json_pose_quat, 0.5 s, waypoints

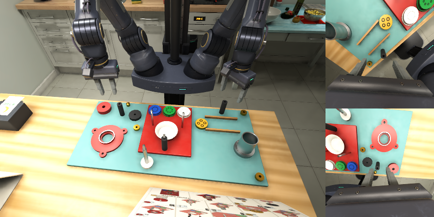R 434 -218 1049, 0 1 -100, 16 -99 0, 36. L 349 255 1000, 0 1 -100, -76 -65 -1, 77. Base. Camera 912 59 1495, -67 -10 -73, -12 99 -3
{"right": {"position": [0.434, -0.218, 1.049], "rotation": [0.003, -0.997, -0.079, -0.001], "gripper": 0.036}, "left": {"position": [0.349, 0.255, 1.000], "rotation": [0.003, -0.907, 0.421, 0.000], "gripper": 0.077}, "base": [0.000, 0.000, 0.000]}

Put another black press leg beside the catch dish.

{"right": {"position": [0.397, -0.283, 1.044], "rotation": [0.001, -0.997, -0.080, 0.000]}, "left": {"position": [0.339, 0.244, 0.967], "rotation": [0.001, -0.934, 0.357, -0.002], "gripper": 0.038}}
